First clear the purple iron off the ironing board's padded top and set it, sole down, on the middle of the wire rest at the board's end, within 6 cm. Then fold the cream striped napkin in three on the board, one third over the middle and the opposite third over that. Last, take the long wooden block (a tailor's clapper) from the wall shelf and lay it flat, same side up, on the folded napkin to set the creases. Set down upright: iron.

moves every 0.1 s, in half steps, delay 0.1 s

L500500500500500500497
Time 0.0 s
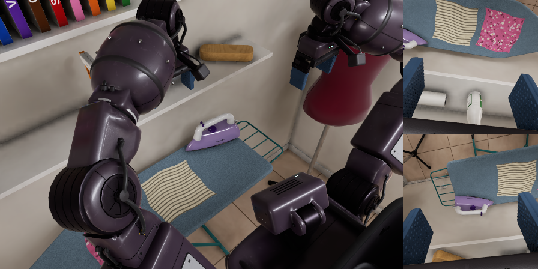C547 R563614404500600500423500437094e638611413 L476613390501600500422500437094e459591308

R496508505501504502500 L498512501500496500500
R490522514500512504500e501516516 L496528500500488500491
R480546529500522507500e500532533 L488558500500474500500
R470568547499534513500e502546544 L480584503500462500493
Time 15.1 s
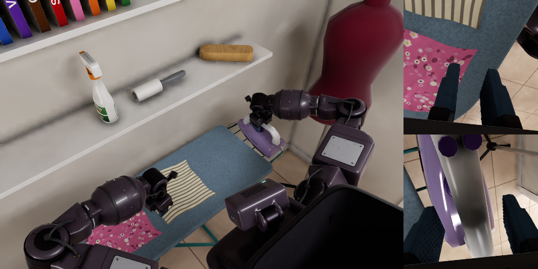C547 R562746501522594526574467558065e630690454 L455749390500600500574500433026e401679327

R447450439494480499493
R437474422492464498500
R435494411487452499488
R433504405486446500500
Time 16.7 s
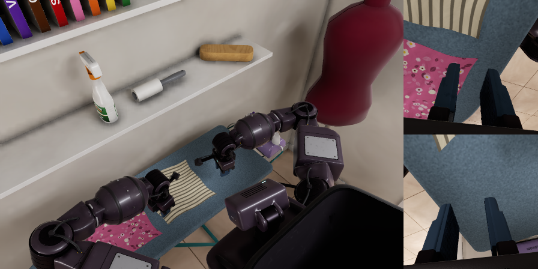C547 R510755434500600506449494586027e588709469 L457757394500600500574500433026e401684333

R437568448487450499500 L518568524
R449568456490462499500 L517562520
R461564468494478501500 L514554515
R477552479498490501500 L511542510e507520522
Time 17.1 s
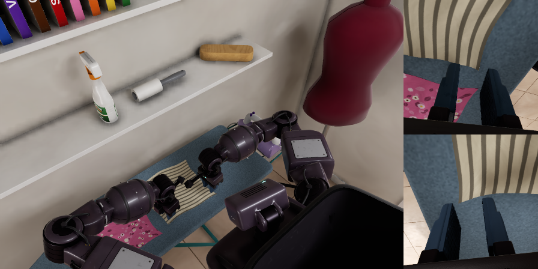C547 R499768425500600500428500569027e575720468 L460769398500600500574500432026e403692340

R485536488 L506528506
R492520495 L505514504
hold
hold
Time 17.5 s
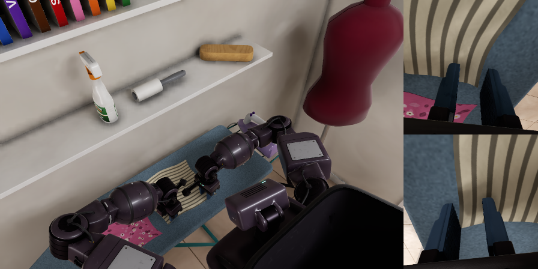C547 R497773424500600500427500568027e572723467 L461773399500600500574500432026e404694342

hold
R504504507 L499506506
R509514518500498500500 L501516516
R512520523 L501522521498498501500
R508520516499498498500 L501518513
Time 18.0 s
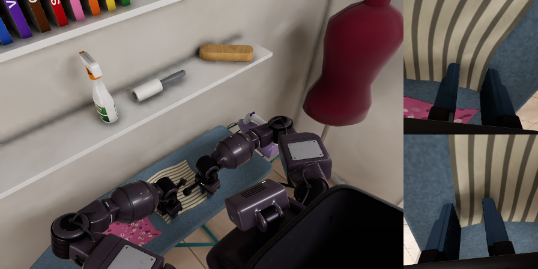C547 R498776427500600500426500568027e575723467 L461776401500600500574500433026e405696344

R503514505 L498512504
R499510498 L499508498
R500506500 L500506500
R502506499500500500500
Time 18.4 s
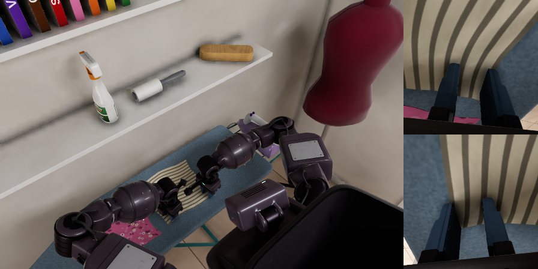C547 R498777427500600500426500567027e576724467 L461778402500600500574500433026e405697345

hold
L500500500
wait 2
L500502500
L500504500
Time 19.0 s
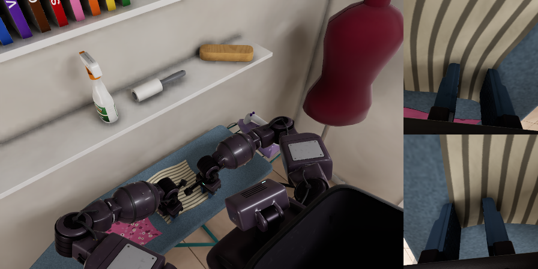C547 R498777427500600500426500567027e576724467 L461778401500600500574500433026e405697345

L500506500
L499504503
hold
L498502501
L500502500
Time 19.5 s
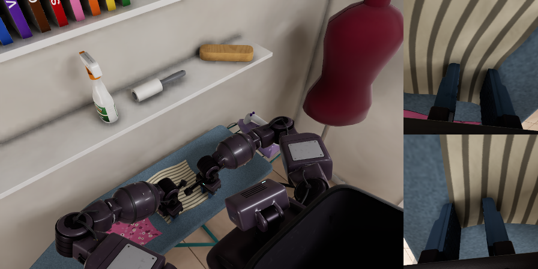C547 R498777427500600500426500567027e576724467 L461779402500600500574500433026e405698345

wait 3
L500504500
R500504500
hold
R500506500
hold
hold
L498506501
hold
hold
L500506500500500500500
hold
hold
R500506500500500500490 L498506501500500500490
R500504500500500500490 L498504501500500500490
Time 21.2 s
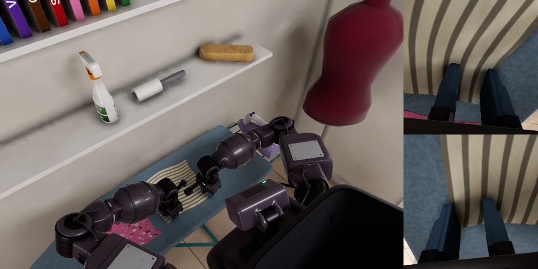C547 R498777427500600500426500567027e576724467 L461779402500600500574500433026e405698345

R499506503500500500490 L498504501499500498490
R498506504500500500490 L498506504
R498506504500500500491
R498504504500500500491 L498506504500500500492
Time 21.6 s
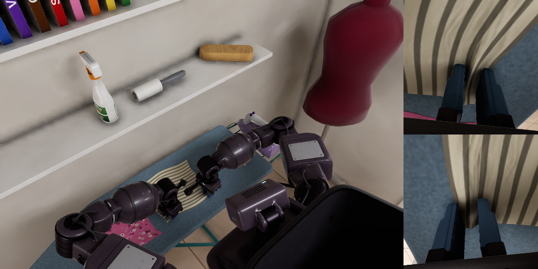C547 R498777427500600500426500567018e576724467 L461779402501600499574499433016e405698345

R498506504500500500491 L498506504500500500492
R498506504500500500495 L496506505500500500492
R499506506
R497506507 L497506502500500500495
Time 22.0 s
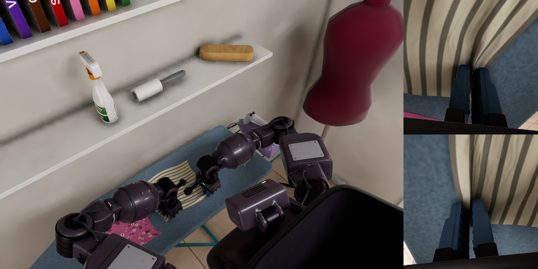C547 R498777428500600500426500567009e576724467 L461779402501600499574499433007e405699345

L497506502
hold
hold
hold
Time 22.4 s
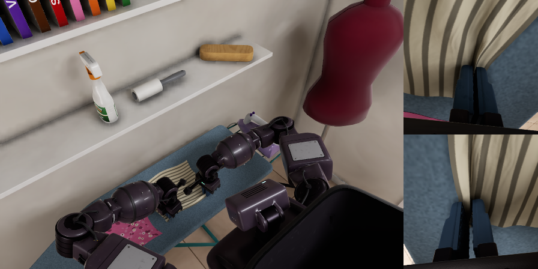C547 R498777428500600500426500567007e576724467 L461779403501600500574499433002e405699345

hold
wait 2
R499504503494502494500 L497502502493500497500
R499500503486502490500 L498498501486500492500
R498494501478500483500 L498494501479500485500
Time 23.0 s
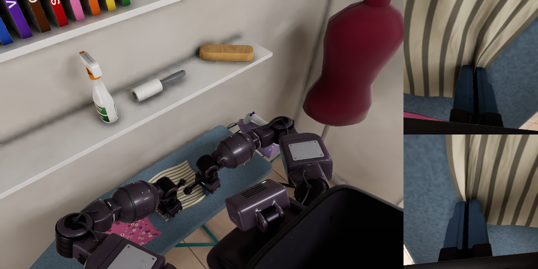C547 R498777428502600497426503568002e575724467 L461779403502600497574496433002e405699346

R500488500473500479500 L499488498472500482500
R498484501469500477500 L498482501470500479500
R499482503467502478500 L499480503467500478500
R498482504467500478500 L499482503469498477500
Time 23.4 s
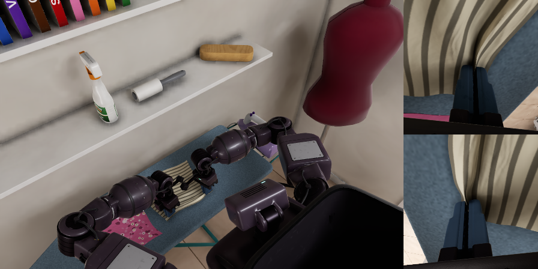C547 R497774429515596479428526565002e572724467 L460776403515597479572475436002e406701347

R496482505467500478500 L498484504469500477500
R493484507468500475500 L494486506468500475500
R490486514468500475500 L493486511466500476500
R484486524466500476500 L488486519467500478500
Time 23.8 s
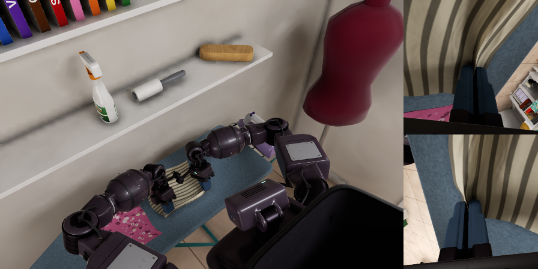C547 R496771430530586458435550556002e567726466 L460773404530586458566450444002e408705351

R478486533467500478500e455494493 L483486525470500479500
R472490541474500481500e447474495 L476490534474500481500
R467498545480500484500e442462494 L471494540478500483500
R465510550489500490500e443464491 L468506543485500491500
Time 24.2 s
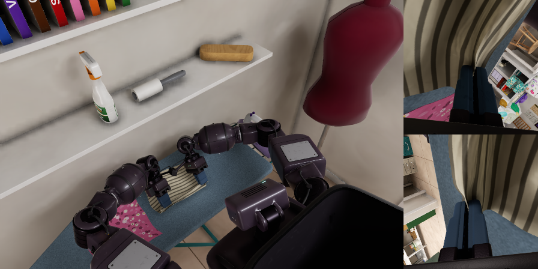C547 R491768437541570442443570544002e557722464 L456770410541571443558431456002e414710358

R467518549e448476488 L467514545492500495500
R472518541e460492489 L474516538
R480516529500500500520 L481514526500500500520
R491512515 L490510514
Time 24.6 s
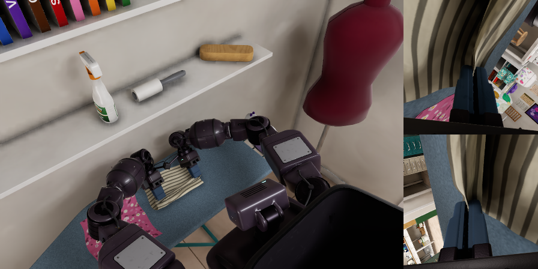C547 R485770445543567439445573541002e549720462 L450772418544566439555427460002e419714365

hold
hold
hold
hold
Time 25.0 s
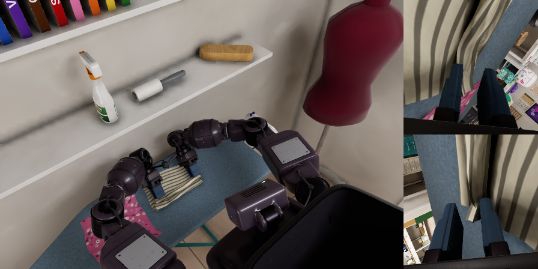C547 R484771447543567439445573541022e548720462 L449773419544566439555427460022e420714365

R498502501501500502500 L499502503501500502500
R494500509508500505500 L495502508509500506500
R489500516516500511506 L489502516516500511506
R483502525524500516500 L481502526524500516500
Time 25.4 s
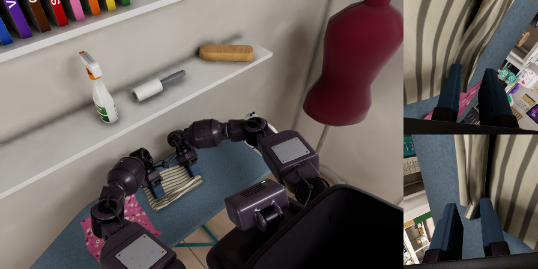C547 R484771448542570442444570544022e548719462 L448773420542570442557430457022e419713365

R479504530529500520500 L477502531527500521500
R477504531531500523500 L475502532531500523500e493466493
R479504530531500523500 L475506532532500525500
R479504527531498523500 L475504532534500524500
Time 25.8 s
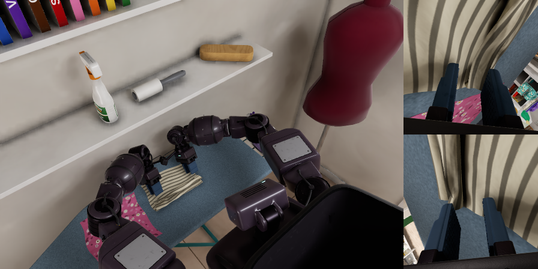C547 R479772453531585457435552556028e550715463 L444774426531584456566448446028e418707364

R480506529533498522500 L475506532533500522500
R478506528533500522500 L472506534533500522500
R478504528531500523500 L475504535531502523500
R479504527531500523500 L475504532531500523500
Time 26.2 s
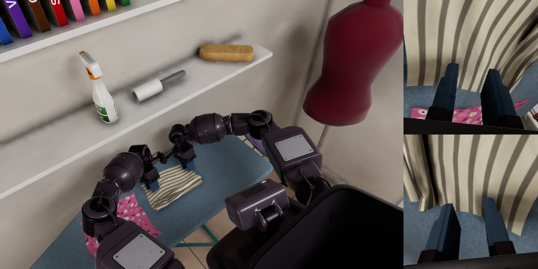C547 R475773459517596477429528564028e553712465 L439775433517596477572472436028e416703362

R480504529531500523497 L474504530531500523500
R482504523526500519500 L478504528527500521500
R487502517521500515500 L483500522521500515500
R493500511513500509500 L491500513513500509500
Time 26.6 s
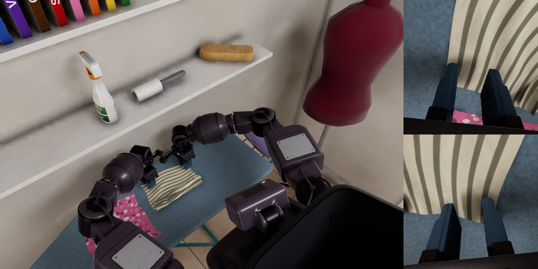C547 R471774464503600496426505568025e555710466 L434775439502600496574496433028e415701360

hold
hold
hold
hold
hold
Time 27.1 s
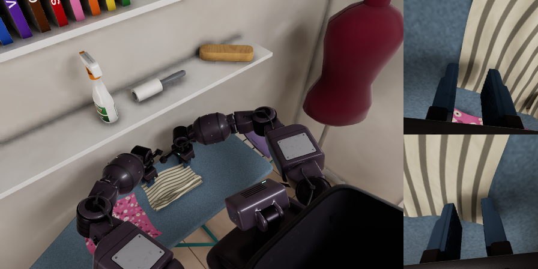C547 R471774465500600500426500568025e556710466 L433775439499600500574500433028e415701360

R513482480496500498500 L514484482496500498500
R527466460492500495500 L531466459492500495500
R542456436490500492500 L549458439490500492500
R552466425487500491500 L559468425486500490500e480468468
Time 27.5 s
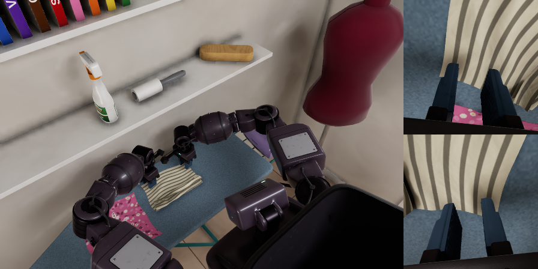C547 R475768458503600496426505568025e559706467 L439770433502600496574496433028e412697356

R557484417486498490500e531484509 L565486419485500488500
R557496417486500490500 L565496419486500490500
R556502416486500490500 L562504419487500491500
R551510423487500491500 L558508426487500491500
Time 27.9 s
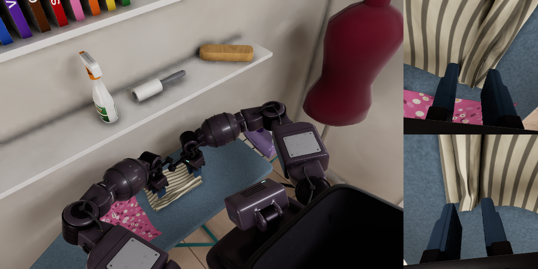C547 R487766441510599487427515566025e565705468 L451768417509599488573485434028e408693350

R534528453491500494500 L540526451
R515542479 L518540479495500496500
R502540496497500499500 L502540496
R499528503 L499526503
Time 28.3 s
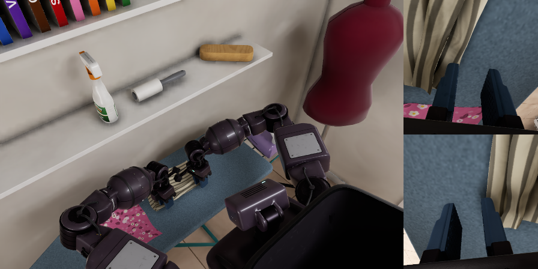C547 R491773435512598483427520566025e567709468 L456774410512598483573480434028e407697350

R494512509 L496510509
R490506514 L488504515
R483502522 L482502523
R479502527 L480504529
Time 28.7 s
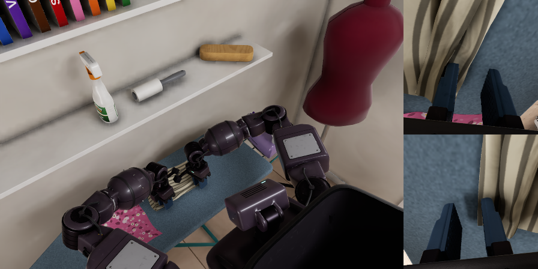C547 R489775438512598483427520565025e566710468 L454776413512598483573480434028e408699351

R477500531 L478500533e511500517
R476500534 L474502533
R476500536 L471500537
R474502538 L474502538
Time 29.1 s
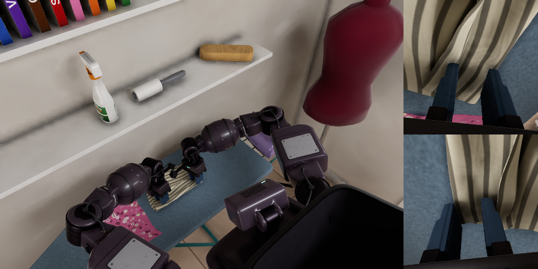C547 R485775444512598483427520566025e563711467 L450776420512598483573480434028e410699354

R473502536 L472500539
R472498539503500501500 L472498539501500502500
R465490550510500505500e478486495 L460490549510500508500
R457482560517500513500 L450482560518500514500
